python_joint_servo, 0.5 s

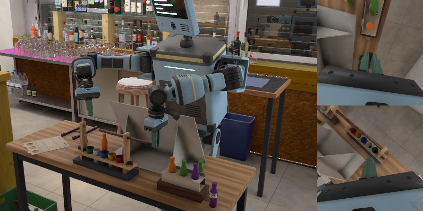R joints 105 67 -88 109 97 -62 -14, 498 -281 235, 30 40 -87, 81 -59 0, 0. L joints 116 20 -109 75 -76 78 -40, 561 118 193, 0 -1 -100, 100 -2 0, 10. Torso joints 484. Base. Camera 1719 796 791, -82 -48 -31, -50 86 1
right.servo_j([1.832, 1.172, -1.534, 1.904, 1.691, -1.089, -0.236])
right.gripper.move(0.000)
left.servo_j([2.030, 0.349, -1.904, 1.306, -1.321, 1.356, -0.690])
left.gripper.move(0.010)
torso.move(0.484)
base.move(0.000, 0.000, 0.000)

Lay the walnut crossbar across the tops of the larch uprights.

right.servo_j([1.832, 1.171, -1.534, 1.905, 1.690, -1.088, -0.235])
left.servo_j([2.001, 0.163, -1.871, 1.175, -1.311, 1.373, -0.628])
left.gripper.move(0.000)
